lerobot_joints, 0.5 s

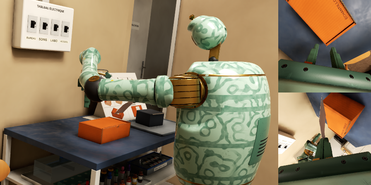R joints 96 67 -100 130 -139 20 -28, 486 -120 1058, 55 74 -38, -58 1 -82, 0. L joints 88 17 -60 70 120 -131 -49, 594 106 1040, 6 -12 -99, -58 80 -13, 34. Torso joints 314. Base. Camera -373 1201 1317, 53 -84 -14, -83 -55 12
{"right_j1.pos": 96.4, "right_j2.pos": 66.6, "right_j3.pos": -100.1, "right_j4.pos": 130.0, "right_j5.pos": -138.7, "right_j6.pos": 20.2, "right_j7.pos": -28.4, "right_grip.pos": 0, "left_j1.pos": 87.5, "left_j2.pos": 17.2, "left_j3.pos": -59.9, "left_j4.pos": 70.4, "left_j5.pos": 119.6, "left_j6.pos": -130.6, "left_j7.pos": -49.3, "left_grip.pos": 31, "t1.pos": 313.9, "forward.pos": 0.0, "left.pos": 0.0, "turn_left.pos": 0.0}

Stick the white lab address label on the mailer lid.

{"right_j1.pos": 87.9, "right_j2.pos": 47.6, "right_j3.pos": -91.8, "right_j4.pos": 122.0, "right_j5.pos": -153.3, "right_j6.pos": 29.8, "right_j7.pos": -20.6, "right_grip.pos": 0, "left_j1.pos": 90.0, "left_j2.pos": 2.6, "left_j3.pos": -58.1, "left_j4.pos": 54.1, "left_j5.pos": 114.6, "left_j6.pos": -137.3, "left_j7.pos": -79.1, "left_grip.pos": 31, "t1.pos": 314.0, "forward.pos": 0.2, "left.pos": 0.0, "turn_left.pos": 0.0}
